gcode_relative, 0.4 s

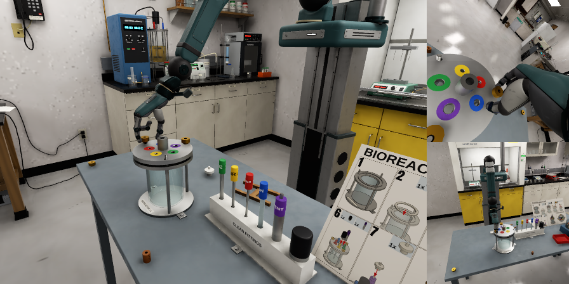R 721 41 208, 1 0 -100, 100 4 1, 24, tips 15 21 124, 16 78 126, 6 43 74. Base. Camera 867 816 478, -41 -84 -35, -90 43 1

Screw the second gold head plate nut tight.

G91 G1 X24.7 Y-15.1 Z0.5 A0.3 B0.2 C-1.3 S19.1
M100 (index) -0.3 -4.1 -1.4
M100 (base) 0.0 0.0 -0.1
